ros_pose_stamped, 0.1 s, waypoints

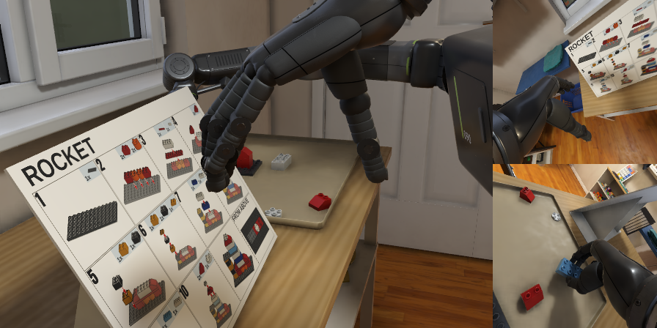R 604 -184 52, 1 0 -100, -37 93 0, 26, tips 15 26 124, 23 67 125, 6 67 125, -10 40 62, -21 39 56. L 399 424 278, 0 0 -100, -100 0 0, 96, tips 15 12 123, 21 -106 124, 4 -106 125, -13 -107 122, -28 -104 102. Base. Camera 400 788 406, 10 -94 -32, -99 -10 -3
right_pose: {position: {x: 0.6036, y: -0.1842, z: 0.0522}, orientation: {x: -0.189, y: 0.982, z: -0.001, w: 0.002}}
right_gripper: {position: 0.0256}
right_thumb: {thumb_x: 0.0149, thumb_y: 0.0263, thumb_z: 0.1239}
right_index: {index_x: 0.0232, index_y: 0.0668, index_z: 0.1251}
right_middle: {middle_x: 0.0056, middle_y: 0.0669, middle_z: 0.1248}
right_ring: {ring_x: -0.0096, ring_y: 0.0399, ring_z: 0.0621}
right_little: {little_x: -0.0208, little_y: 0.0393, little_z: 0.0558}
left_pose: {position: {x: 0.3994, y: 0.4235, z: 0.2783}, orientation: {x: 0.707, y: -0.707, z: -0.001, w: 0.001}}
left_gripper: {position: 0.0960}
left_thumb: {thumb_x: 0.0151, thumb_y: 0.0120, thumb_z: 0.1231}
left_index: {index_x: 0.0211, index_y: -0.1057, index_z: 0.1242}
left_middle: {middle_x: 0.0040, middle_y: -0.1062, middle_z: 0.1253}
left_ring: {ring_x: -0.0125, ring_y: -0.1069, ring_z: 0.1216}
left_little: {little_x: -0.0281, little_y: -0.1044, little_z: 0.1022}
base: {forward: 0.0000, left: 0.0000, turn_left: 0.000}

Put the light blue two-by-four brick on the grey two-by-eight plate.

right_pose: {position: {x: 0.5859, y: -0.2802, z: 0.1132}, orientation: {x: -0.032, y: 0.999, z: -0.003, w: 0.001}}
right_gripper: {position: 0.0118}
right_thumb: {thumb_x: 0.0189, thumb_y: 0.0582, thumb_z: 0.1113}
right_index: {index_x: 0.0213, index_y: 0.0506, index_z: 0.1200}
right_middle: {middle_x: 0.0052, middle_y: 0.0510, middle_z: 0.1188}
right_ring: {ring_x: -0.0096, ring_y: 0.0400, ring_z: 0.0581}
right_little: {little_x: -0.0208, little_y: 0.0398, little_z: 0.0528}
left_pose: {position: {x: 0.3993, y: 0.4235, z: 0.2782}, orientation: {x: 0.707, y: -0.707, z: -0.001, w: 0.000}}
base: {forward: -0.0002, left: -0.0003, turn_left: 0.000}
